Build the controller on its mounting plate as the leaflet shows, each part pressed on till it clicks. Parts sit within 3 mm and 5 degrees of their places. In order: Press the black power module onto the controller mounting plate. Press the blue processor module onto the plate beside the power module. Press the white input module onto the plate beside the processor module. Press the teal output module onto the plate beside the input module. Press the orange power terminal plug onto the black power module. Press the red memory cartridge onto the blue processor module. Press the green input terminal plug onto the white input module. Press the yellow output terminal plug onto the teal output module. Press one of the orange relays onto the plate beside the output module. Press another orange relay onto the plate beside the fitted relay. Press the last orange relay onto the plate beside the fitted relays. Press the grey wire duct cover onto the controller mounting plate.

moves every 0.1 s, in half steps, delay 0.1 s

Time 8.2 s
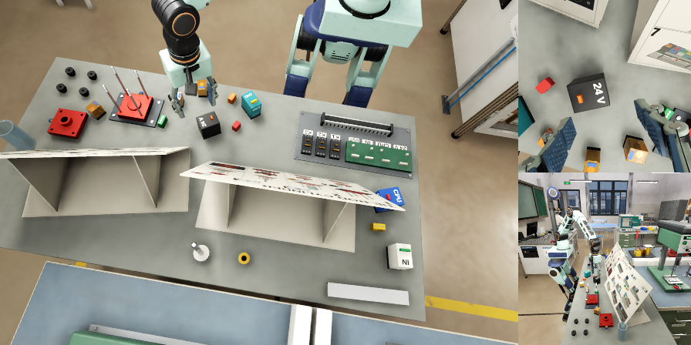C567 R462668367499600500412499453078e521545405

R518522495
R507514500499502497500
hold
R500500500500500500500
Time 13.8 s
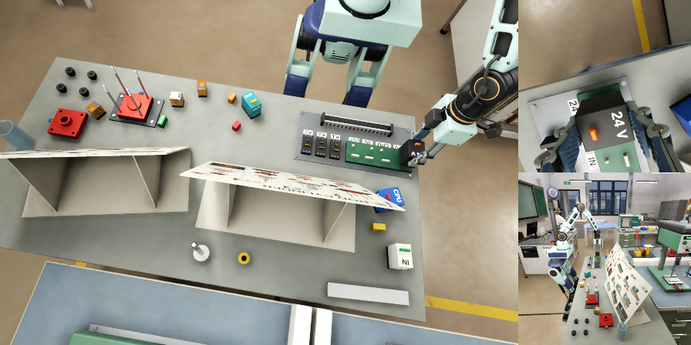C567 R609675344500600500485500401055e584536391

hold
R502502504
R502506508
R500508507499500502500
R499510502
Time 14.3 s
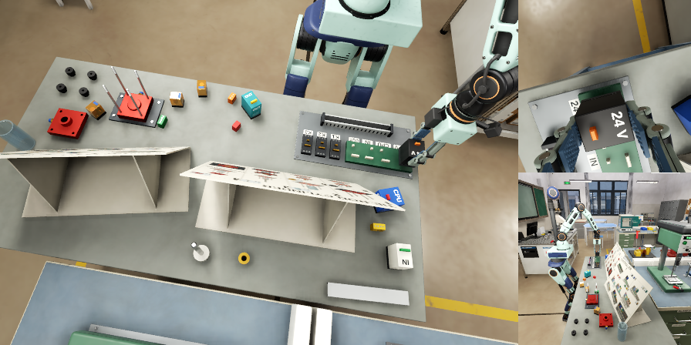C567 R609675345500600500485500401055e584536391

R500514500
R500516500
R500518500
R500520500
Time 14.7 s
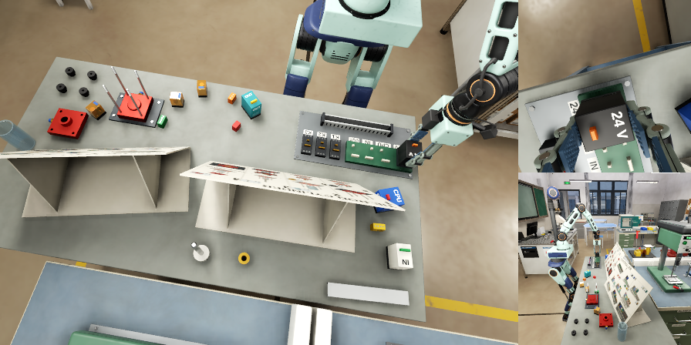C567 R609678345499600500485500401055e585537390

R500522500
R500530500
R500532500
hold
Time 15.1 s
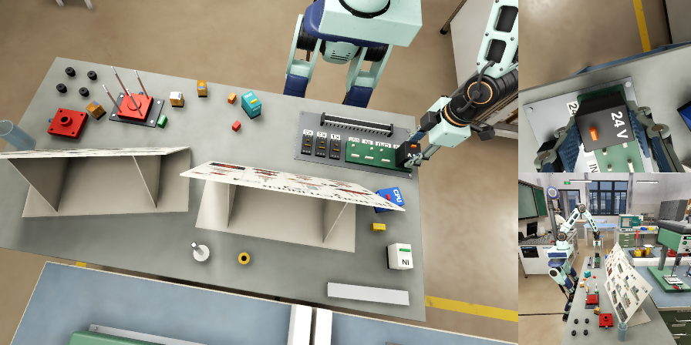C567 R609680345499600500485500401055e586538388

hold
R500512500
R500498500
R500494500
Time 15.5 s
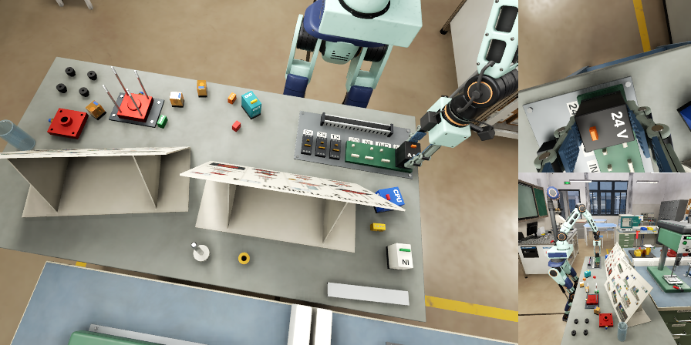C567 R609680345499600500485500401055e586538389

hold
hold
R500494500500500500513
hold
hold
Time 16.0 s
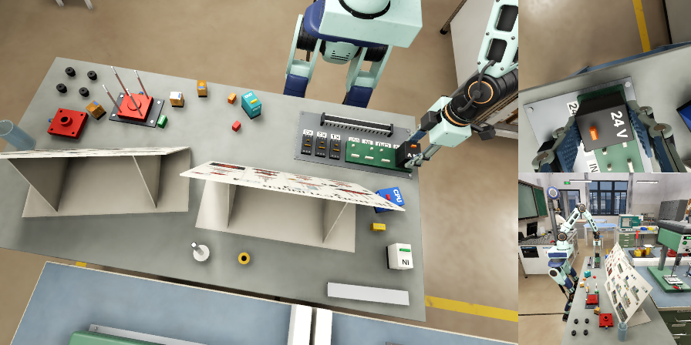C567 R609679345499600500485500401063e585537389

hold
R500490500
R500472500
R498456496500502500500
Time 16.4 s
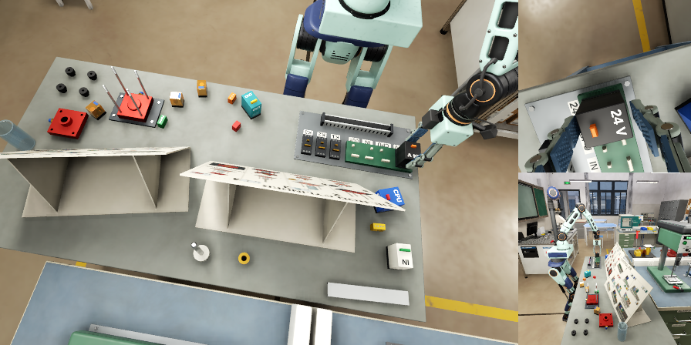C567 R609677345499600500485500401068e585537390

R493446488500508500500
R485448473500522500503
R476464457500540500500
R471480446501554498505
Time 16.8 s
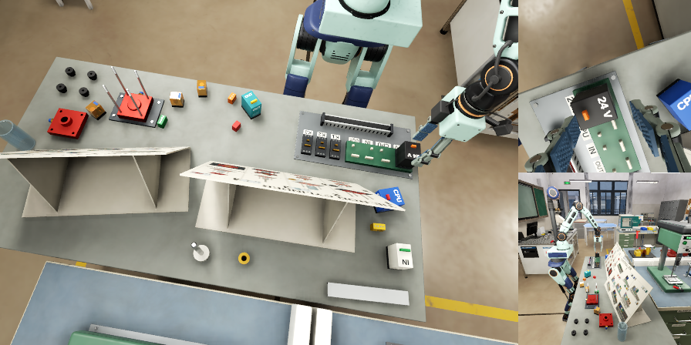C567 R607666341499600499474499404070e582532396

R469488443500564500500
R467494446500568500500
R469498445500568500500
R469506445499566502505
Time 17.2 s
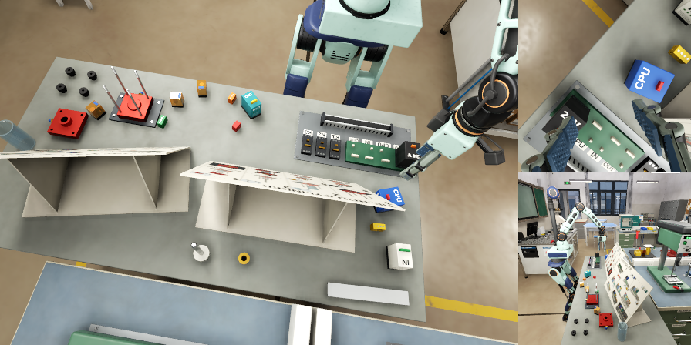C567 R599664327500600501426501432073e582536391

R471510446499564502500
R472514449497558501500
R472520452497548501500
R478526461497534501500
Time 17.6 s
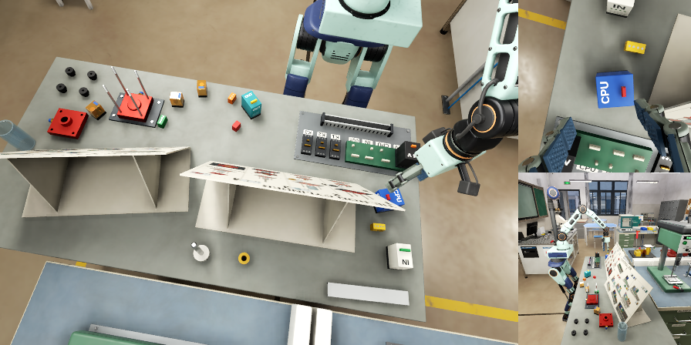C567 R594666317500600501406500466078e584540385

R485530475500518500500
R493524488500508500500
hold
hold
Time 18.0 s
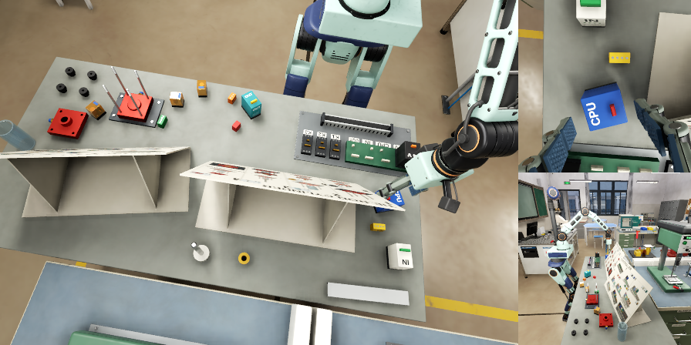C567 R591671313500600501402500479078e584546380

hold
hold
R500518500
R502534501498502499500
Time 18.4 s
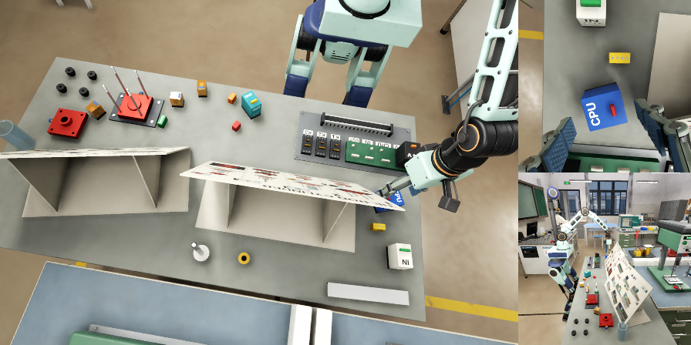C567 R591672313500600500402500479078e584546380

R502542501
R501540498
R500536500
R500528500
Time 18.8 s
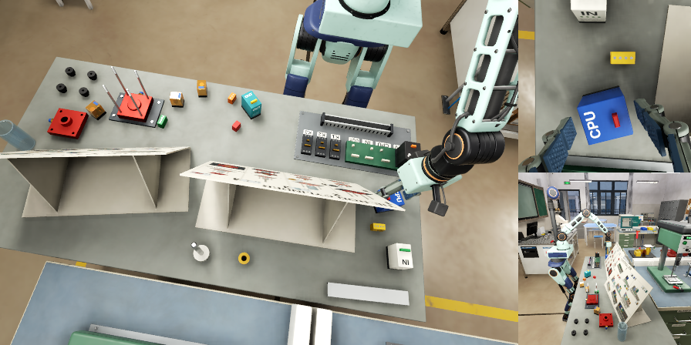C567 R591681313500600500402500480078e585550376

R500516500
hold
R500500500
hold
R500500500500500500460
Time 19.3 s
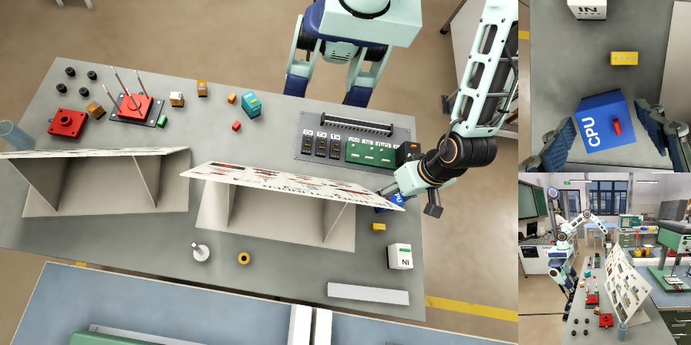C567 R591683313500600500402500480078e585552375

R500500500500500500460
R500500500500500500460
R500500500500500500460
R502500501500500500460
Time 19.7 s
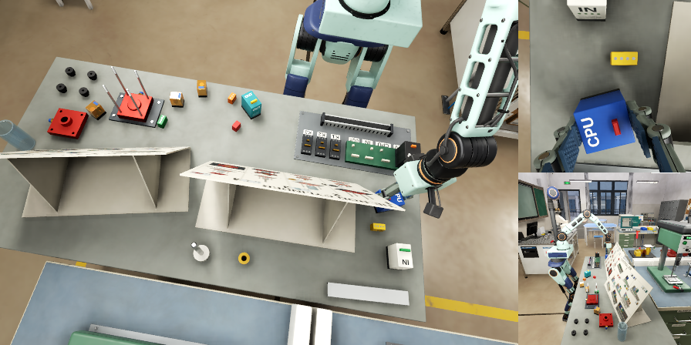C567 R591683313500600500402500480055e585552375

R500500500500500500490
R500498500500500500490
R500480500500500500490
R501458503500502500500
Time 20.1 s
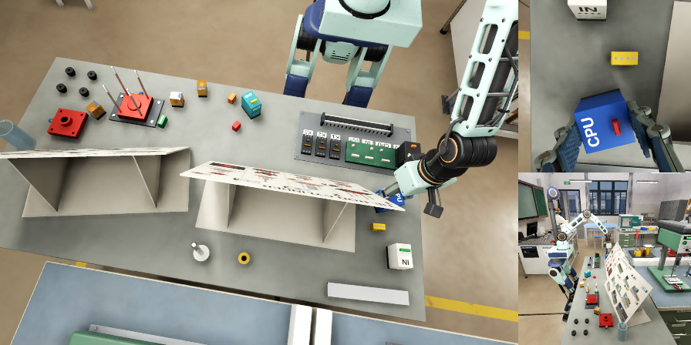C567 R591683313500600500402500480055e585552375

R501432513500514500500
R504418527500530500500
R506424538500550500500
R507442543502562501500
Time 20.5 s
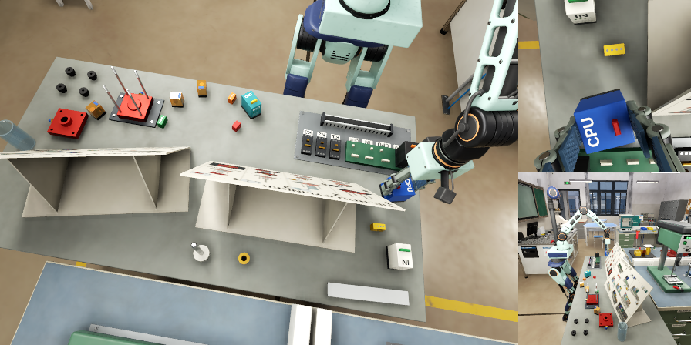C567 R592668317500600499400500496055e585543383

R507460543502570501500
R505472542500572500500
R506480541500572500500
R506484538500572500500
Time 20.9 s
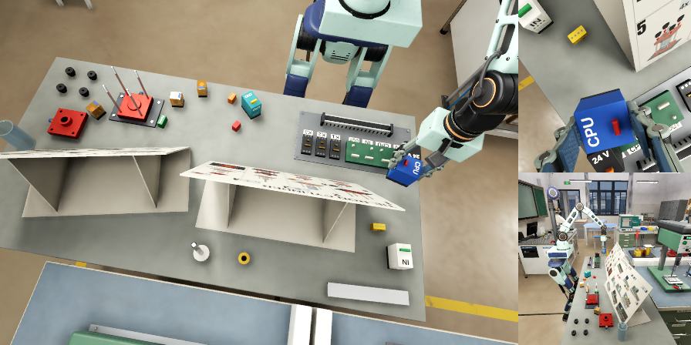C567 R593660326500600499412500548055e589535393

R506490538500572500500
R506494538500572500500e523488530
R505498539500572500500e524490529
R506500541500572500500
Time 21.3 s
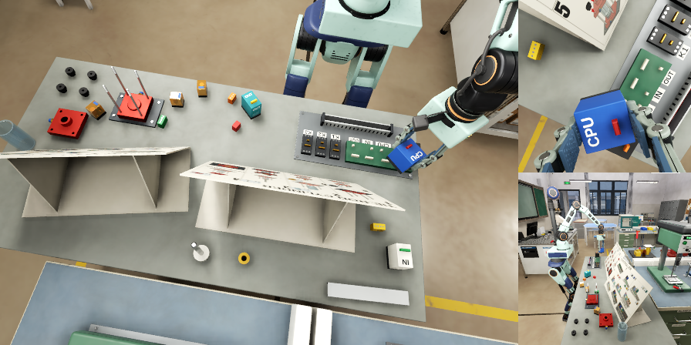C567 R595658335500600499450500587055e594531401

R505504542500568500500
R505508542500564500500
R506518538500554500500
R504532534500542500500
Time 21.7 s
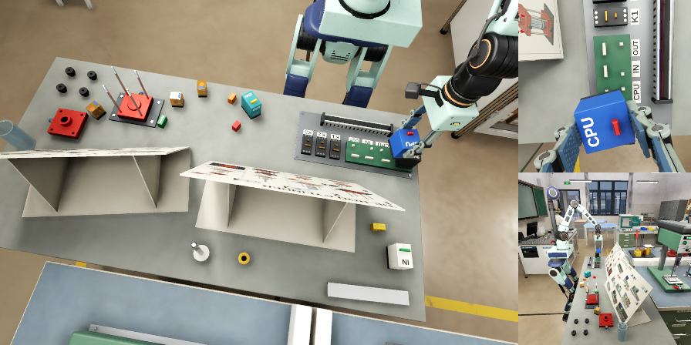C567 R596660344500600500499500600055e597529407

R501550520500524500500
R501564506
R500558500
R500540500
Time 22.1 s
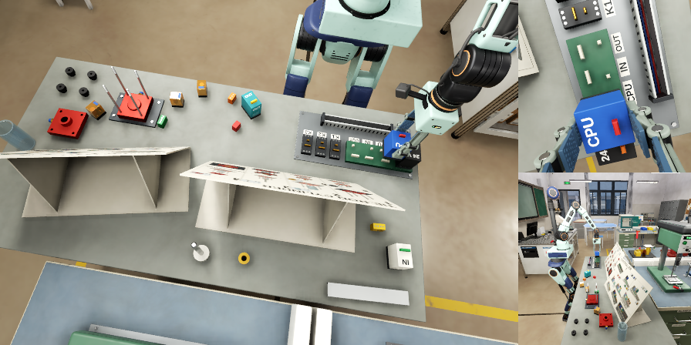C567 R596672347500600500514500599055e601532403

R502518501
R500506500
hold
R500498500
hold
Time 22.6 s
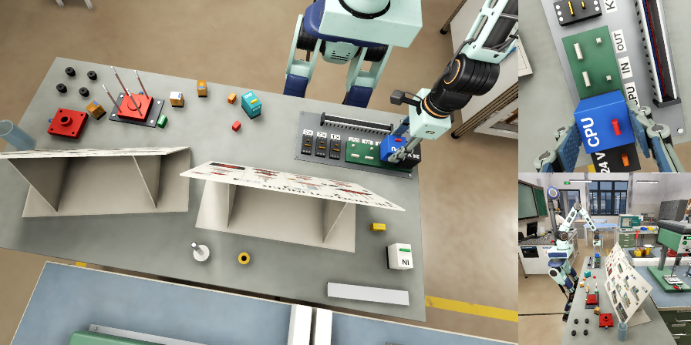C567 R596675347500600500514500599055e602535399

hold
R500504500503500499500
R500510500
R500516500
R499516502501500498500
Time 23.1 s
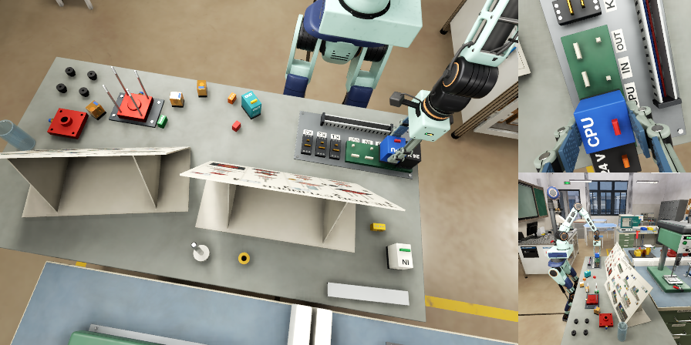C567 R596677347500600501514499599055e602536397

R498518499
R500522500
R502522501
R502530501
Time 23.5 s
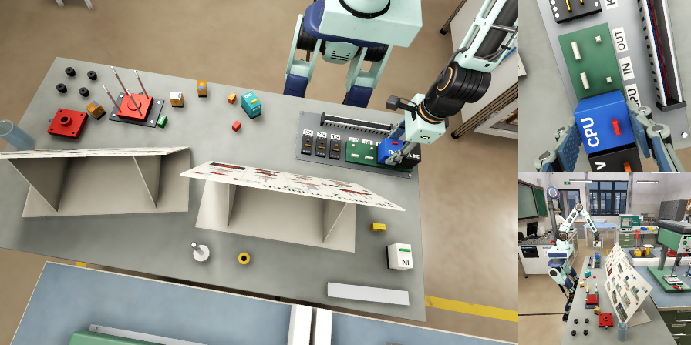C567 R596680347501600501514499599055e602538395

R502532501
hold
hold
R502514501
R502496501
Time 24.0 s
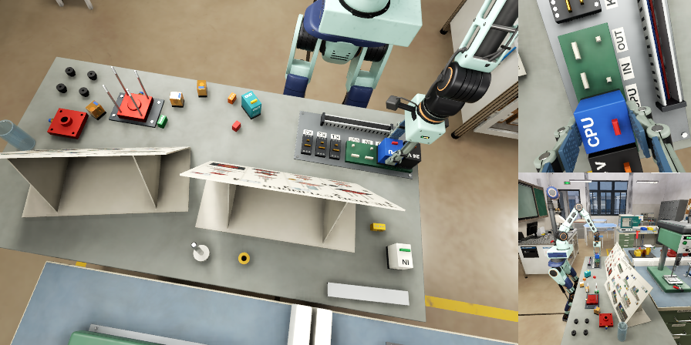C567 R596680347501600501514499599055e602538395

R502494501
R500492500
hold
hold
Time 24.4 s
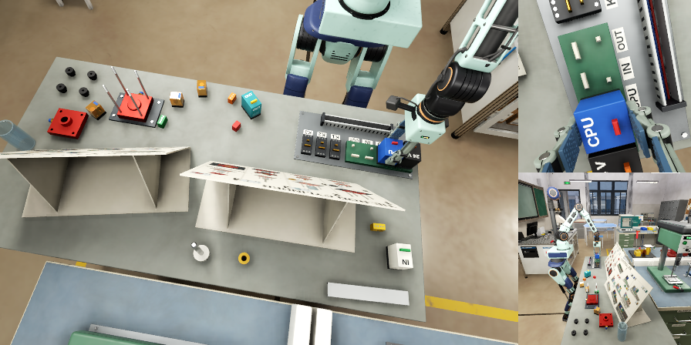C567 R596680347501600501514499599055e602538396

R502494501500500500513
hold
hold
hold
hold
